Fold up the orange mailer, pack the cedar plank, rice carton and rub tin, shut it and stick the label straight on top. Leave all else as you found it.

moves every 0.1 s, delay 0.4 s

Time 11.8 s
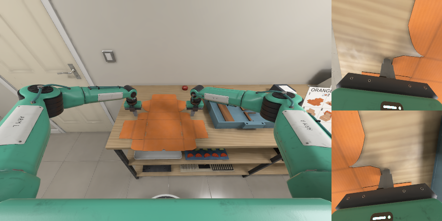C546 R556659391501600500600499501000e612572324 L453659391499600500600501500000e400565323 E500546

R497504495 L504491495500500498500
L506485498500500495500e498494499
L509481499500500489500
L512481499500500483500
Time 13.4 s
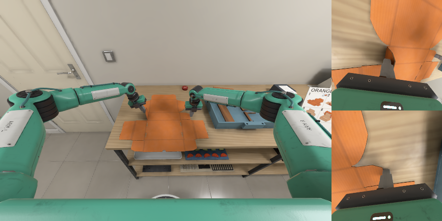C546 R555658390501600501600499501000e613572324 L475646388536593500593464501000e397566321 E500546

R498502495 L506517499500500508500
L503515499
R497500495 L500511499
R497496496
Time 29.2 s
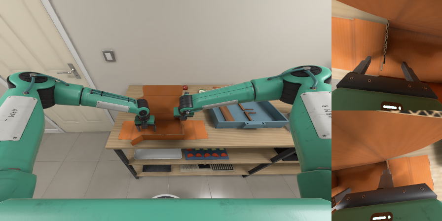C546 R532639368500592539600500500000e613549324 L477655355500600504600500500090e401554323 E500546

hold
hold
hold
hold
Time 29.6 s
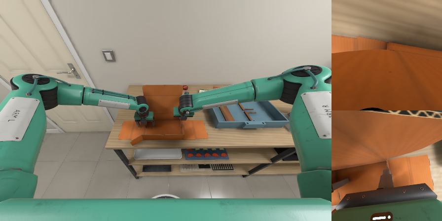C546 R532639368500592538600500501000e613549324 L476656365501600507600499500090e402556324 E500546

hold
L500500500
hold
L500500500
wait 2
L500500499500500500460
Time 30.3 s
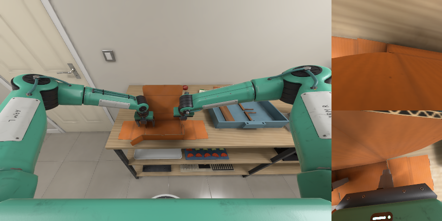C546 R532639368500592538600500501000e613549324 L476656365501600507600499500090e402556324 E500546

L500500499500500500460
L500499499500500500460
L500499500500500500460
L501499500500500500464
hold
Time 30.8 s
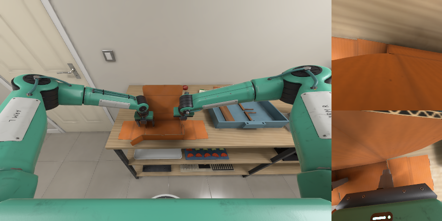C546 R532639368500592538600500501000e613549324 L476657365501600507600499500065e402556324 E500546

hold
hold
hold
hold
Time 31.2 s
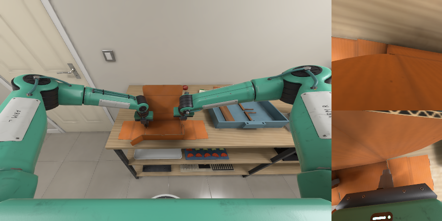C546 R532639368500592538600500500000e613549324 L476657365500600507600500501003e402556324 E500546

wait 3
L502501498
R504503497499500500500 L502502498
R521495490496500500500 L502506499
R541487483492500500500 L502509499
R556486483487500500500e543486472 L500510498
R560493487484500500500
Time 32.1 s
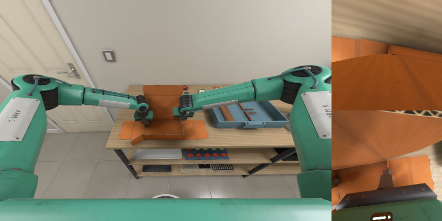C546 R532639368500592538600500500000e613549324 L476657365501600507600499501002e402556324 E500546

R560505493483501500500
R558516496484501500500 L500510498
R556524498486500499500
R552527499488500499500
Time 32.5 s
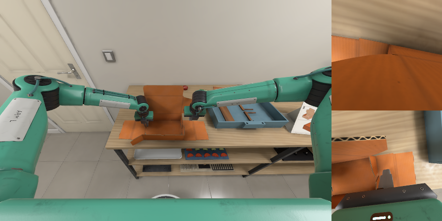C546 R553635362500597523600500501000e630545314 L476657366501600507600499501002e402557324 E500546

R532517499
R512506499498500500500
hold
hold
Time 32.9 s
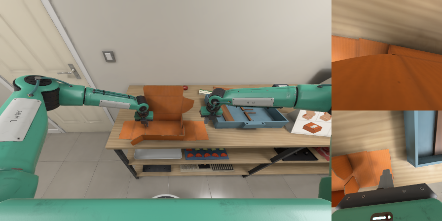C546 R576644361500600502600500500000e641551305 L476657366501600507600499501002e402557324 E500546

hold
hold
R499499500
hold
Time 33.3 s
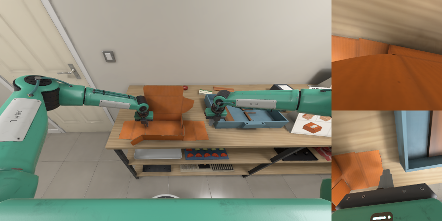C546 R579646361500600500600500500000e642552304 L476657366501600507600499501002e402557324 E500546

R499499500
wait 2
R501515495e496503504 L500510499
R502530492500501500500e496510505
R501532493
R499524498
R497515499
R494507500
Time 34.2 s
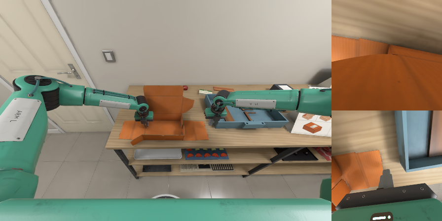C546 R579650359500600500600500500000e641553305 L476657366501600507600499501002e402557325 E500546

R491504500
R489503500500500501500
R489498500500500507500
R492493500500500515500 L501510499
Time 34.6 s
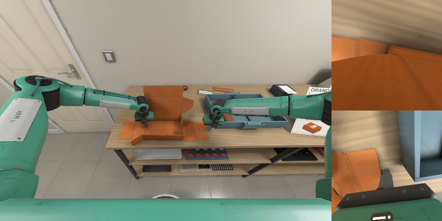C546 R579659359500600500600500499000e640557307 L476658366501600507600499501002e402558325 E500546

R493485500500500521500
R490480500500500523500
R486476500501500524500
R481472501501500525500
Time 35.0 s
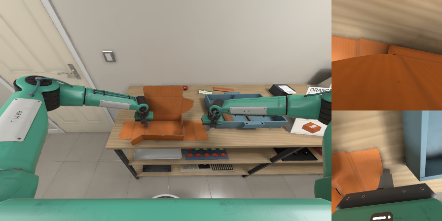C546 R577659358495600500600505499000e642558304 L476658366501600507600499501002e402557324 E500546

R475472501501500523500
R474475501501500520500
R482484500500500513500 L500510499
R493493500
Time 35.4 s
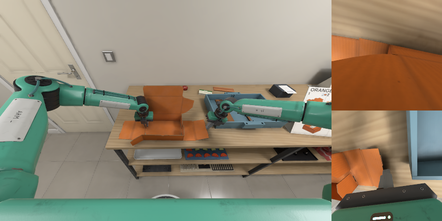C546 R575652358468595500595532499000e649561296 L475658366501600507600499501002e401557325 E500546

hold
hold
R512507500500499487500e495488508 Le503507503
R526515499500499475500e491479515
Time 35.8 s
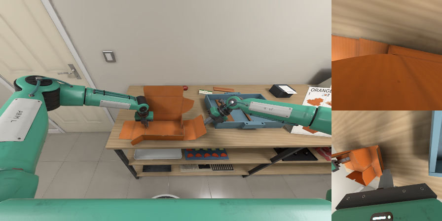C546 R567642359443582500582557499000e653565291 L476658366501600507600499501002e402557325 E500546

R530520500500500468500
R527524500500500468500
R517525501500500475500
R506525500500500483500
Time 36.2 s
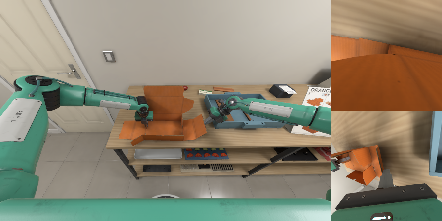C546 R568643359448586500586552499000e652563292 L476658366501600507600499501002e402558325 E500546

R496518500
R488507500500500500500
R483493499500500513500
R478482499500500525500
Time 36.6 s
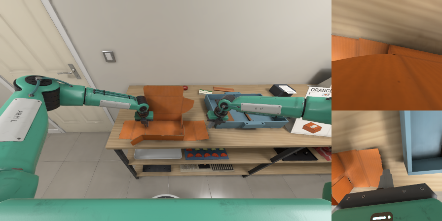C546 R579654359490599500599510500000e644557303 L476657366501600507600499501002e402557325 E500546

R470473499500500533500e520514476
R463470500501499535500e516516479
R460471500501499532500
R467471501501500526500
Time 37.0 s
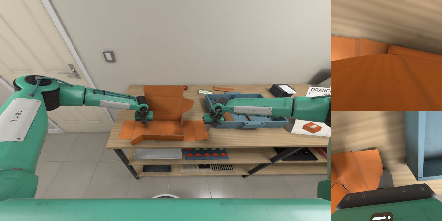C546 R576656358487599500599513499000e644558303 L476657366501600507600499501002e402557324 E500546

R480481500500500516500
R490492500
hold
hold
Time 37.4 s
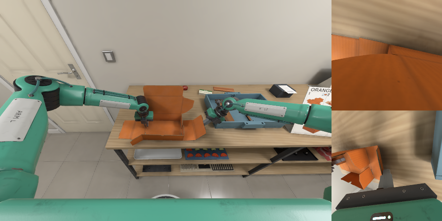C546 R562642358441581500581559500000e652566292 L476657366501600507600499501002e402557325 E500546

R492500500500500505540
R483498500501501510540
R472497502502502510540
R464497503504504507540
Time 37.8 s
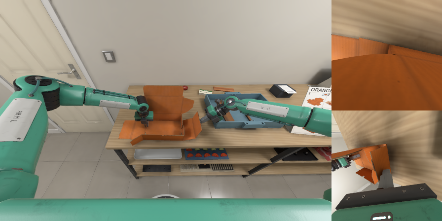C546 R559639359434575500575566500000e652567292 L476657366501600507600499501002e402557325 E500546

R461499505506506501523e488496517
R463501506507508495500e484481524
R468502506508508489500
R475505506508507485500
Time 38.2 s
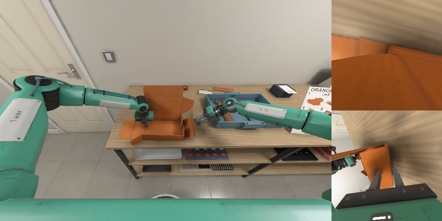C546 R552638359426568502568574500041e651570292 L475657366501600507600499501002e402557325 E500546

R480504505508506482500e466460534
R483503505508506479500e466473530
R485503506508506477500e463485529
R489504507510506474500e460488529
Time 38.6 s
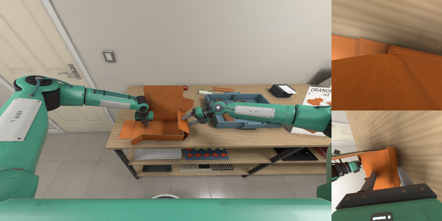C546 R536639361433572518573568500064e641559305 L476657366501600507600499501002e402557325 E500546

R494505508511505471500e453487530
R498506507511504470500
R502508507509502472500
R504508506506501479500
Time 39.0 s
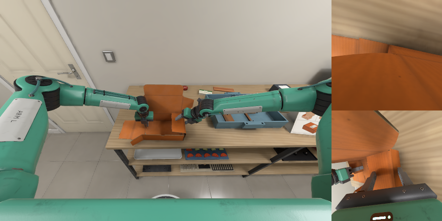C546 R530640363459585532590543500064e627550317 L476657366501600508600499501002e402557325 E500546

hold
R503502501501501497500
hold
hold
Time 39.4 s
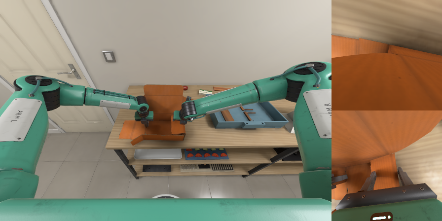C546 R529642366495589546600505500064e608545327 L476657366501600508600499501002e403557325 E500546

R505511500499501499486
R508521500
R507526500
R505523499
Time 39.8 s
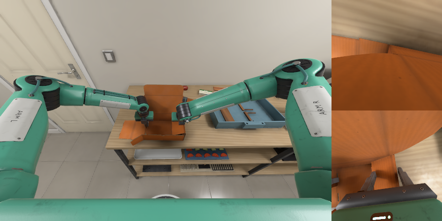C546 R529643366500588548600500500064e607545327 L476657366501600508600499501002e402557325 E500546

R503515499
hold
hold
hold
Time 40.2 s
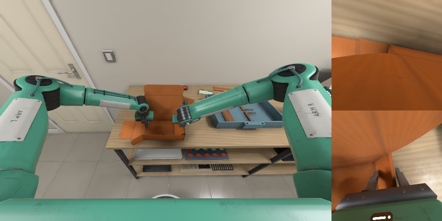C546 R531651366501588547600500499050e607551328 L476657366501600508600499501002e402557324 E500546

R503501500500500500460
R505501500500500500460
R507501500500500500460
R506499500
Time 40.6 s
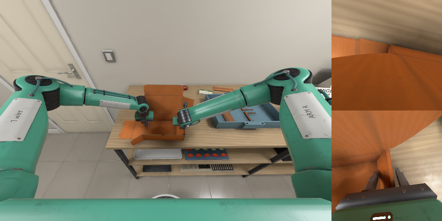C546 R532653366501588547600500499051e607552328 L476657366501600508600499501002e402557324 E500546

hold
R500498500
hold
hold
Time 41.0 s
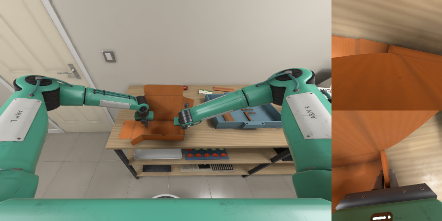C546 R534654366500588547600500499009e609553327 L476657366501600508600499501002e402557324 E500546

hold
R499500500500499500509
R499501500
R500506500
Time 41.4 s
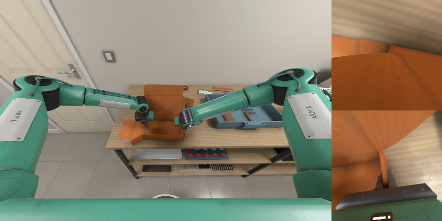C546 R534653366501588547600500499009e609552327 L476657366501600508600499501002e402557324 E500546

R500512500e496506502
R499517500
R499521500
R500522500
R500522501
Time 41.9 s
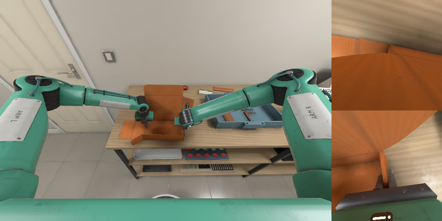C546 R534654366500588547600500499010e609553327 L476657366501600508600499501002e402558325 E500546

hold
hold
R500519502503500499490 L500504497499501500520e502499501
R500518502 L500497495
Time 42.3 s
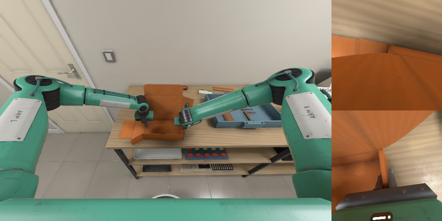C546 R534655367500589545600500499010e608552328 L476657367501600508600499501002e402557326 E500546

R500515502 L500486488
R500512501 L499475479
R500511501 L495461470502500500500e481472488
L491453463504500500500e474466482
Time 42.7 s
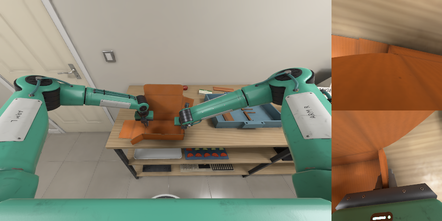C546 R534656367500590544600500499009e608553328 L476658366500600507600500500022e402557325 E500546

R501511501 L490457453505500500500e474471480
L492470445505500500500e476480481
L496489440505500500500e485491488
L499507442505500501500
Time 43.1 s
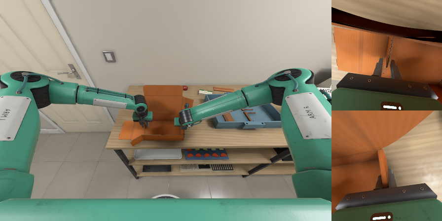C546 R534656366500590544600500500009e608552327 L475648358500600508600500500022e397551321 E500546

L498529457505500501500
L493544478506500500500
L481536508e485532492
L471519532e473518481
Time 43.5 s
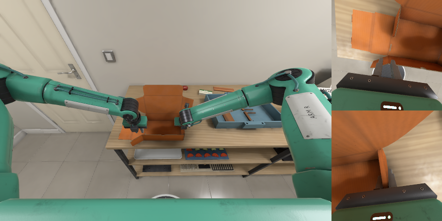C546 R534655366500590544600500500009e608552328 L472635336501599517600499500022e387541314 E500546

L474506541497500498500e477502482
L486501537494500496500e490497491
L499500536491500494500e500496500
L509499534490500492500
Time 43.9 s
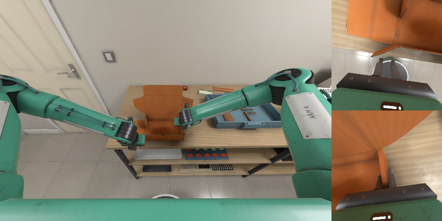C546 R534655366500590544600500500009e608552327 L468649326500597524600500500022e385553314 E500546

L519499530489501491500
L525499523488502491500
L529500514488502492500
L531500505488502493500
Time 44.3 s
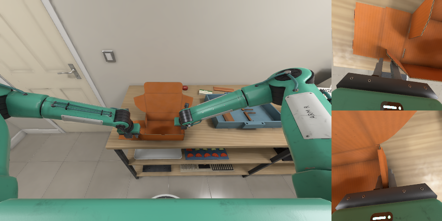C546 R534656366500590544600500500009e608552328 L462651345507599514600493500022e380553310 E500546

L531500497487502494500
L528500491488503494500e518511512
L522501486492502496500
L517501483495501498500
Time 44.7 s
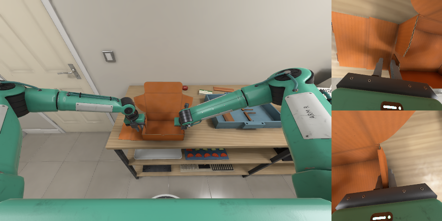C546 R534656366500590544600500500009e608552327 L471651352518598498598482500022e386556314 E500546

L513501482
L508501485499500499500
L504501492
L500498499500500500500
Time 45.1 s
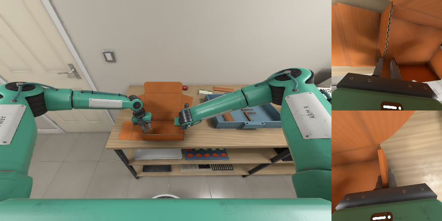C546 R534656366500590544600500500009e608552327 L483651348525595481597475500022e393560320 E500546

L492487513501500501500
L485475523502499501500
L481465522505499502500e488477492
L478463516508499504500e487472490
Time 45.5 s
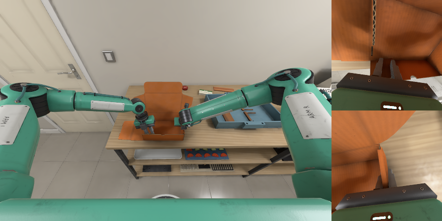C546 R534656366500590544600500500009e608552328 L486651343526594479596474500022e393561320 E500546

L464475517510498511500e489472490
L448491521510498517500e491478491
L440502519508499516500e486488488
L440509513506500512500e480497484
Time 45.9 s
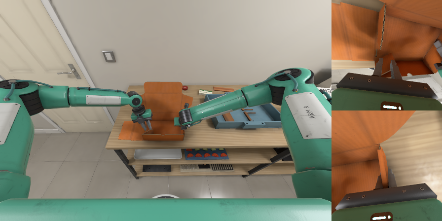C546 R534656366500590544600500500009e608552327 L480640351524596485597476500022e389552316 E500546

L440515506e476502480
R502511502504500500500 L441519501
L442521500
L447520499
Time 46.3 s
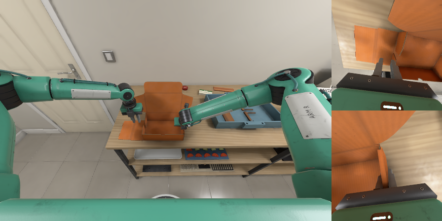C546 R534656366500590544600500500009e608552327 L458636359504600498600496500022e382546310 E500546

L466513499
L488504500
R502511501
hold
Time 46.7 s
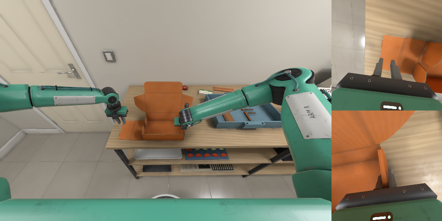C546 R534655366500590544600500500009e609552328 L436643360501600500600499500022e373549302 E500546

hold
hold
hold
L502500500
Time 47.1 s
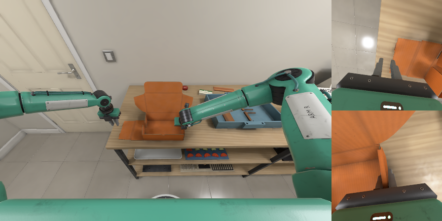C546 R534655366500590544600500500009e608552327 L427646360501600500600499500022e369551298 E500546

hold
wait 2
R501511502 L498515498e503504504
R500511502 L496529496e504511506
L497532497e505514507
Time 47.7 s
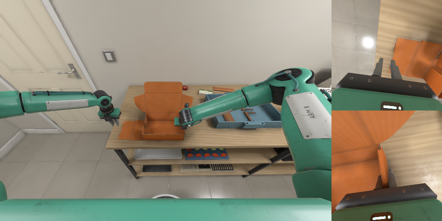C546 R534655366500590544600500500009e608552327 L428646360501600500600499500022e369551298 E500546

L500526499e505510506
L503515500e505508506
L506505501
L509505500500500500500
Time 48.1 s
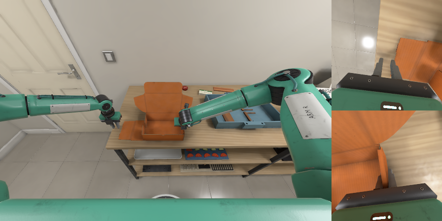C546 R534656366500590544600500500009e608553328 L426655359501600500600499500022e369554299 E500546

L510504500500500499500
L510500500500500493500
L508495500500500486500
L509489500500500480500
